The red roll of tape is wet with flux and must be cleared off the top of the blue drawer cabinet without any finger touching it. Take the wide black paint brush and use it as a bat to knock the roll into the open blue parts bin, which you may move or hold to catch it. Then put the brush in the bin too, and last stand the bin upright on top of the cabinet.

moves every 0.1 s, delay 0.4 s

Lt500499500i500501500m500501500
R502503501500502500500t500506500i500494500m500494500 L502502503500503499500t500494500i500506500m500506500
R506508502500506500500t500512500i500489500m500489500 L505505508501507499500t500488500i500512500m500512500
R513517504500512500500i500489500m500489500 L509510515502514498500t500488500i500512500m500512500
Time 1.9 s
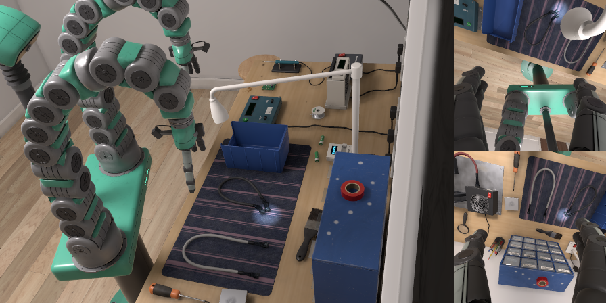C541 R450701473500600500506500600126t500425646i512574647m488574647e388634482 L441701571500600500494500400126t500575645i512426647m488426647e381633588

R519527505500518500500t500510499i500490499m500490499 L514515523503522496500t500490500i500511500m500511500
R523534506500522500500t500507500i500489500m500489500 L517519529503527495500t500493500i500511500m500511500
R525537507500524500500t500506500i500489500m500489500 L518521531504530495500t500495500i500511500m500511500
R527537508500524499500t500505500i500488500m500488500 L518522533504531495500t500495500i500511500m500511500
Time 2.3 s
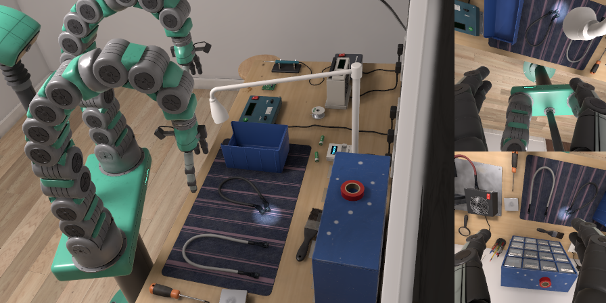C541 R452704474500600500512500599115t500433646i512565647m488565647e389635482 L443703574501600501487501401115t500567646i512435647m488435647e381634589

R527537508500525499500t500506500i500489500m500489500 L520521533504531494500t500494500i500511500m500511500
R527537508500525499500t500507500i500496500m500496500 L519522533505531494500t500493500i500511500m500511500
R526538507500525499500t500508500i500495500m500495500 L519522533505530494500t500492500i500511500m500511500
R527538507500525499500t500509500 L520522533504530494500t500491500i500512500m500512500e505517539
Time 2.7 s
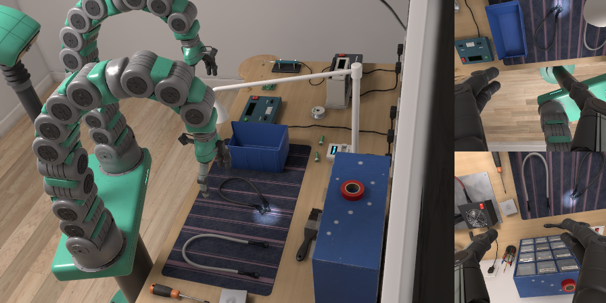C541 R462719476499600500544500590093t500442646i512553647m488553647e399640485 L450711586509600504449508415093t500558646i512448647m488448647e383636597

R526538507500524499500t500501500 L519523533504531495500t500491500i500512500m500512500
R525538508500523499500t500512499i500487499m500487499 L519522533504531494500t500491500i500505500m500505500
R525539508500523499500t500501500i500499500m500499500 L519521534504531494500t500491500i500505500m500505500
R524540507500523499500t500503500 L519521533504530494500t500489500
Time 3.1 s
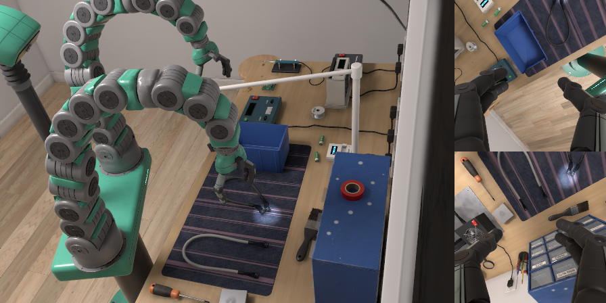C541 R472733479499600500570500571079t500449646i512546647m488546647e412648489 L458719599517598504420516442075t500551646i512459647m488459647e385641610

R524539506500522499500 L519522530503530494500t500497499i500504499m500504499
R523539507500521499500 L516523523501530495500t500486497i500513497m500513497
R523540507500521499500 L513524516499530495500t500496500i500501500m500501500
R524539507500521499500 L511526509497531495500t500491498i500505499m500505499
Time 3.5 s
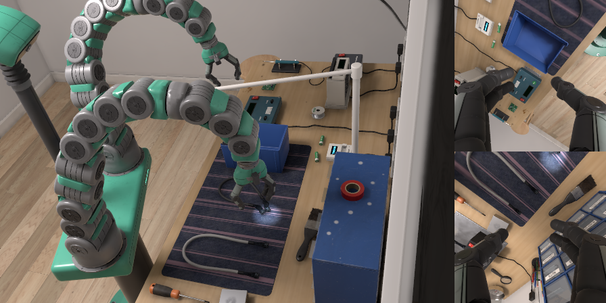C541 R484752483499600500592501538064t500457646i512538647m488538647e425657492 L467730615526597498404526490053t500539646i512469647m488469647e388651628

R523540507500522499500 L510527503496531496500t500501501i500494501m500494501e514527522
R522541507500522499500 L510527501495531497500e519519513
R523540506500521499500 L510526502495530497500t500503501e523517510
R523540506500520500500 L510525502495530496500e527517508
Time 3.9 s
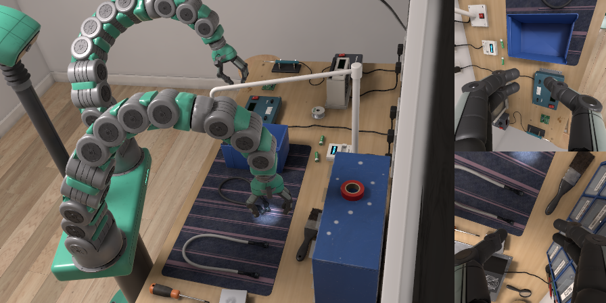C541 R494769486500600500600500507068t500457646i512542647m488542647e437669494 L474740623530594485412534533036t500529645i512476646m488476646e391664644

R522539506500520499500 L510527500495531496500e532517504
R518537505500516499500 L511526500494531496500e537516500
R511535504500511499500 L511526500495531496500e542518496
R506527502500506499500 L510525500495530497500e543522492
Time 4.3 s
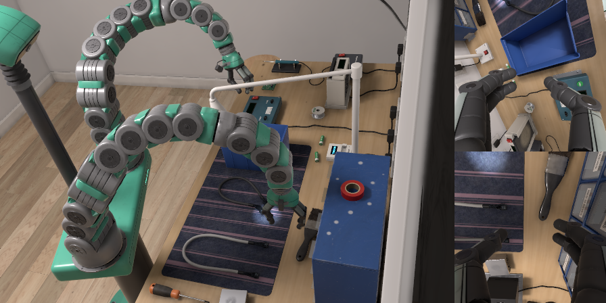C541 R504786488499600500597501475068t500457646i512542647m488542647e449682495 L478752624523591465436541565041t500529645i512471646m488471646e399674652

R502517501 L510523500495528497500e544523486
R501509500 L510523500496526497500
R500504500 L509521500497523497500
L508519500497521497500
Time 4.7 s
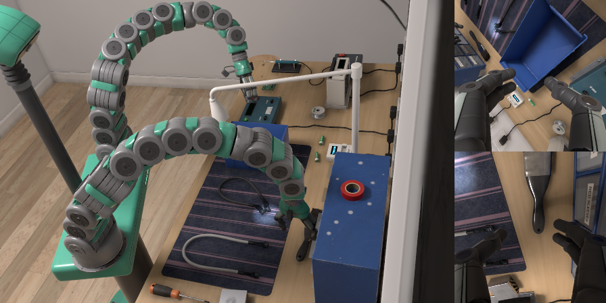C541 R510802490499600500590500456068t500457646i512542647m488542647e458695494 L483763624508586450473550582042t500530645i512471646m488471646e415682653

L507520500497519498500e535514490
L506526499498516499500e531512498
L503527500498511499500e523512502
L501521500499506499500e511509504
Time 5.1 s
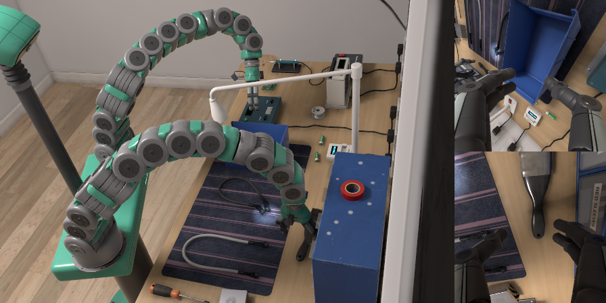C541 R511805491500600500589500455068t500457646i512542647m488542647e460698494 L486772624492583444506556582042t500530645i512471646m488471646e433692646

L500513501
R500500500 L500505501
hold
hold
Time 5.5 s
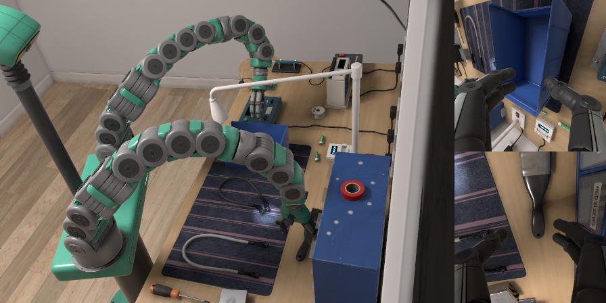C541 R511805490500600500589500455068t500457646i512542647m488542647e459698494 L488782623482581444524559577042t500530645i512471646m488471646e446699644

hold
R502508500500501500500 L500505500
R504517500 L500511500
R505526499500501500500 L500518500
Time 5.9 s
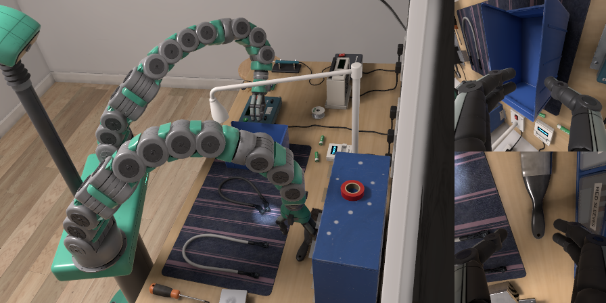C541 R511805490500600500589500455068t500457646i512542647m488542647e460698494 L488785624482581444525559577042t500530645i512471646m488471646e447700645

R506531499500501500500 L499524500
R504526499 L499528500500499500500
R502516500 L499528500
R501506500 L500522500
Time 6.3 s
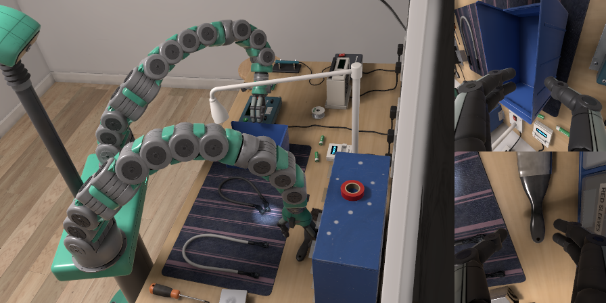C541 R512810490500600500589500454068t500457646i512542647m488542647e461701494 L488788624482581444525559577042t500530645i512471646m488471646e448701645

L500515500
R500500500 L500507500
hold
hold
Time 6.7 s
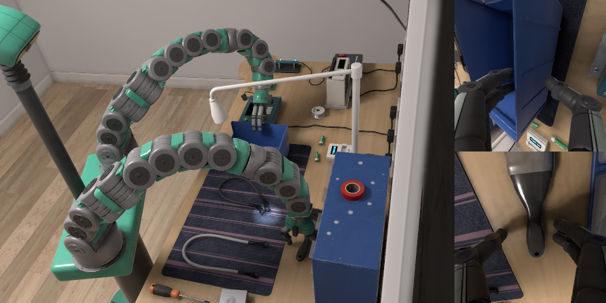C541 R513819490500600500589500454068t500457646i512542647m488542647e465709493 L488799624482581444524559577042t500530645i512471646m488471646e450708646

L500500501
hold
hold
L500500501
hold
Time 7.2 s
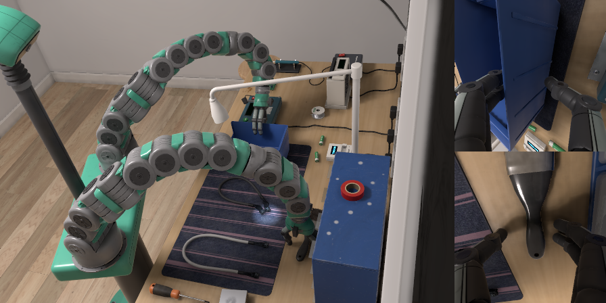C541 R513820490500600500589500454068t500457646i512542647m488542647e465709493 L488802624482581444524559577042t500530645i512471646m488471646e450710646

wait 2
R500501500
R500503500
R500505500
R500500500
hold
Ri500501500m500501500
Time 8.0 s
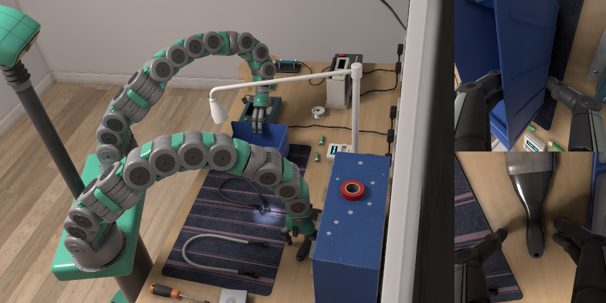C541 R513820490500600500589500454068t500457646i512542647m488542647e465709493 L488802624483581444524559577042t500530645i512471646m488471646e450710646

hold
hold
hold
Rt500503500i500497500m500497500 Lt500497500i500503500m500503500
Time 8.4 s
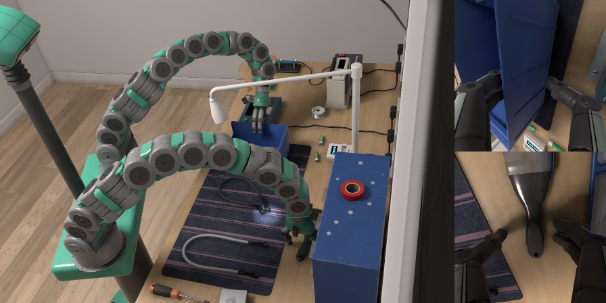C541 R514820490500600500589500454068t500457646i512542647m488542647e465709493 L488802624483581444524559577042t500530645i512471646m488471646e450710646

Rt500505500i500495500m500495500 Lt500495500i500504500m500504500
Li500504500m500504500
Rt500505500i500495500m500495500 Lt500495500i500504500m500504500
Rt500505500i500495500m500495500 Lt500496500i500504500m500504500
Rt500505500i500495500m500495500 Lt500496500i500504500m500504500
Rt500505500i500495500m500495500 Lt500496500i500504500m500504500
Rt500505500i500495500m500495500 Lt500496500i500504500m500504500
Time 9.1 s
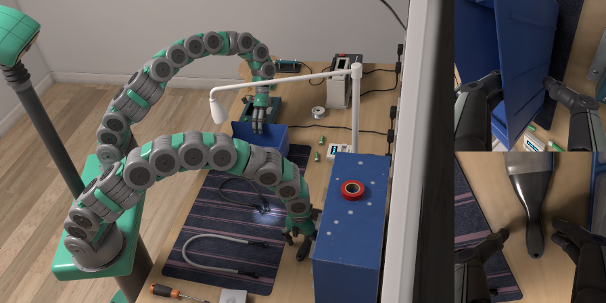C541 R514820490500600500589500454061t500460646i512539647m488539647e465709493 L488802624483581444524559577035t500526645i512474646m488474646e450710646

Rt500505500i500495500m500495500 Lt500496500i500504500m500504500
Rt500506500i500495500m500495500 Lt500496500i500504500m500504500
Rt500506500i500495500m500495500 Lt500496500i500504500m500504500
Rt500506500i500495500m500495500 Lt500496500i500504500m500504500
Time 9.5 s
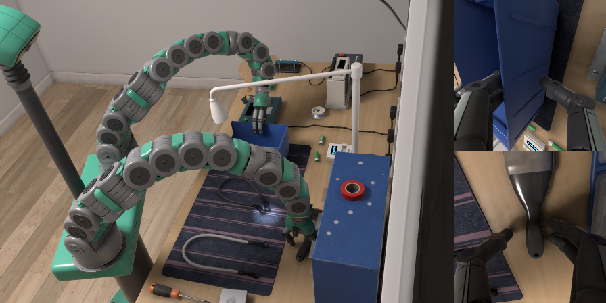C541 R514820490500600500589500454051t500466646i512534647m488534647e465709493 L488802624483581444524559577026t500521645i512478646m488478646e450710646

Rt500506500i500495500m500495500 Lt500496500i500504500m500504500
Rt500506500i500495500m500495500 Lt500496500i500504500m500504500
Rt500506500i500495500m500495500 Lt500496500i500504500m500504500
Rt500506500i500495500m500495500 Lt500496500i500504500m500504500
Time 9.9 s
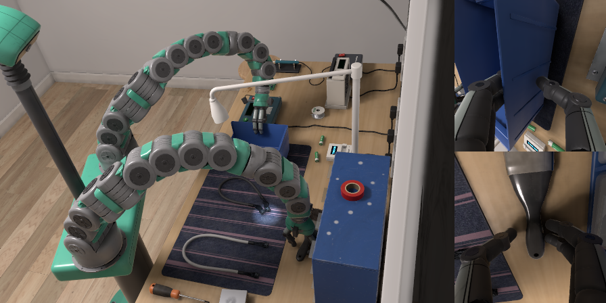C541 R514820490500600500589500454040t500472646i512529647m488529647e465709493 L488802624483581444524559577017t500517645i512483646m488483646e450710646

Rt500506500i500495500m500495500 Lt500496500i500502500m500499500
Rt500501500i500495500m500499500 Lt500496500i500499500
Ri500498500 Lt500501500i500501500m500501500
R500501500t500515494i500490497m500489497 Lt500488494i500511496m500511496
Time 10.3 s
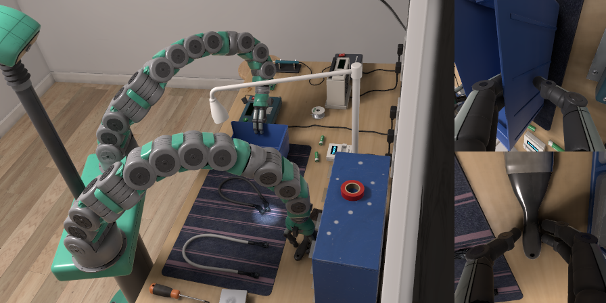C541 R513820490500600500589500454029t500478646i512525647m488525647e465709493 L488802624483581444524559577009t500512645i512487646m488486646e450710646

Rt500527486i500481492m500479492 Lt500478486i500521490m500521491
Rt500535480i500475488m500473488 Lt500471480i500526486m500525487
Rt500532481m500472488 Lt500473482i500524487
Rt500529485i500477490m500475490
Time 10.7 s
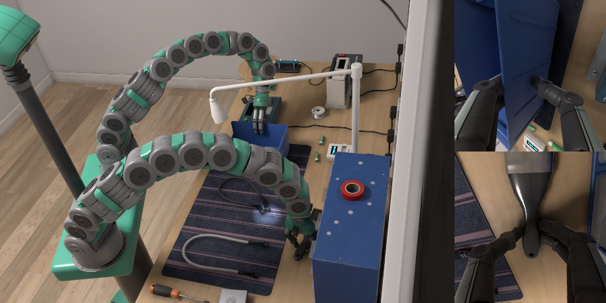C541 R514819490500600500589500454025t500480646i512520647m488523647e465709493 L488802624483581444524558577005t500509646i512487647m488486647e450710646

Rt500523489i500482493m500479492
Rt500522490m500480493
hold
hold
hold
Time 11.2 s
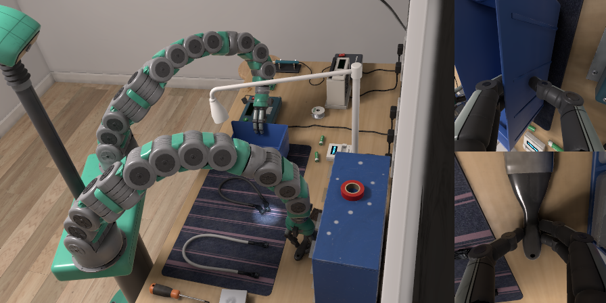C541 R513820490500600500589500454020t500483645i512520646m488522647e465709493 L488802624483581445524558578000t500506643i512491646m488490646e450710646

L500499500
L500498499
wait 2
R500499500 L500499501
R499494500 L500494501
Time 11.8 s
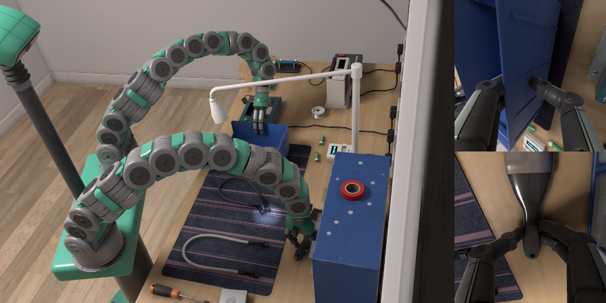C541 R513820490500600500589500454021t500483645i512520646m488522647e465709493 L488802624483581445524558578000t500506643i512491646m488490646e450710646

R497487501 L500487500
R496476503 L499478495499498500500
R496466505500499499500 L496473490499495500500t500475484m500523488
R498459507499494497500t500526487i500479491m500477491 L492477479499490501500
R501455508498488494500t500530484i500476489m500474489 L488485468498486501500
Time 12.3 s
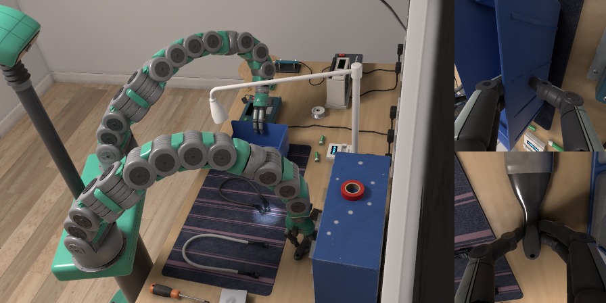C541 R513819490500600500589500454021t500483645i512520646m488522647e465708493 L488801624483582445524558578000t500506643i512491646m488490646e450709646

R503455509497486492500t500531483i500474488m500472488 L486491462498484500500
R503457510497485492500 L486495460499482500500e464490506
R504456511497484491500 L485496458499481500500e463495504
R504454512497482490500 L483497454499479500500e463498502
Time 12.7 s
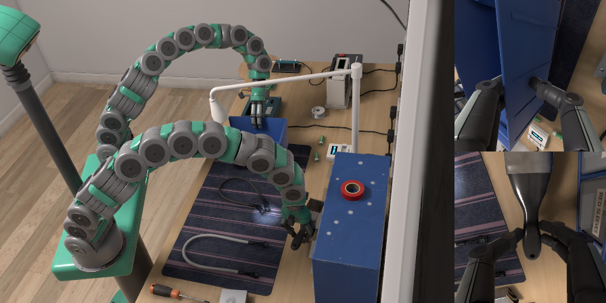C541 R512808492501600500589499455021t500483645i512520646m488522647e459698496 L487793621486582444520558579000t500506643i512491646m488491646e443701647

R503451511497479489500 L483496451499478500500e466498498
R503450511497478488500 L483495449498478499500e472495490
R505449512496477487500 L483496447498478499500e481487477
R504448512495476485500 L483496446498478499500
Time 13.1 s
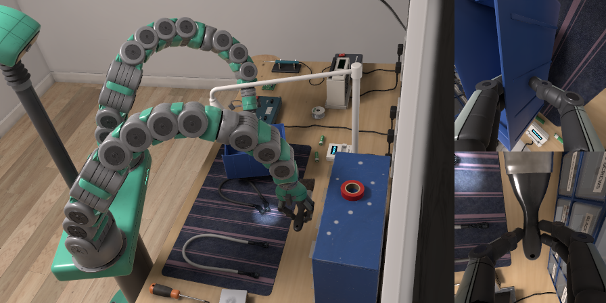C541 R513788495513599497596486475020t500483645i512519646m488522646e449684502 L482790604500582442500558582000t500506643i512491646m488491646e429696649

R503448511494476484500 L484498445498478500500
R503447508493476482500 L485500444498478500500
R503449504492477481500 L488500445499478499500
R501452496492480481500 L490500449499480499500
